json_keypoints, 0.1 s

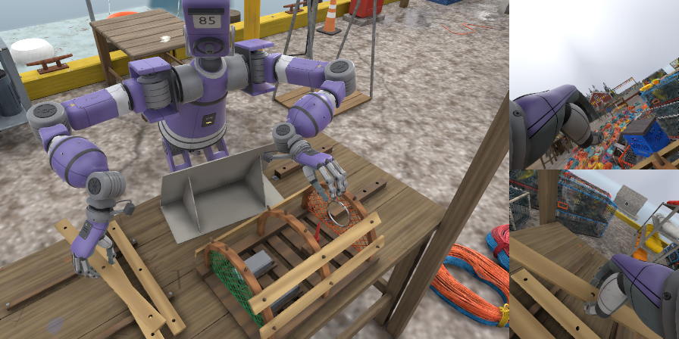R 459 -495 152, 10 12 -99, 34 -94 -8, 31, tips 15 24 124, 21 71 125, 4 70 125, -12 70 122. L 650 63 310, 78 2 -63, -63 -5 -78, 26, tips 15 -27 124, 21 -67 125, 4 -69 125, -13 -69 122. Base. Camera 1137 -460 962, -65 40 -64, 50 86 2
{"right": {"points": [447.5, -509.4, 270.7, 450.3, -471.4, 154.1, 467.9, -519.2, 150.1], "thumb": [15.2, 24.4, 124.4], "index": [20.8, 70.5, 125.4], "middle": [3.7, 70.4, 125.0], "ring": [-12.2, 70.1, 121.8]}, "left": {"points": [557.3, 60.8, 386.0, 635.9, 62.0, 292.4, 665.0, 64.6, 328.4], "thumb": [15.1, -26.5, 124.0], "index": [20.7, -66.6, 125.4], "middle": [3.6, -69.2, 125.4], "ring": [-12.7, -69.3, 121.6]}, "base": [0.0, 0.0, 0.000]}

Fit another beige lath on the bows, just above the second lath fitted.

{"right": {"points": [474.4, -484.1, 310.0, 476.1, -445.7, 194.9, 492.9, -477.3, 190.2], "thumb": [14.9, 41.4, 120.3], "index": [20.3, 60.9, 123.3], "middle": [3.9, 65.0, 123.3], "ring": [-12.6, 67.8, 121.3]}, "left": {"points": [544.8, 46.8, 396.3, 626.9, 44.3, 305.5, 655.6, 45.9, 344.2], "thumb": [15.1, -24.8, 124.5], "index": [20.7, -68.3, 125.6], "middle": [3.6, -68.9, 125.1], "ring": [-12.8, -70.1, 121.6]}, "base": [0.1, -0.2, 0.000]}
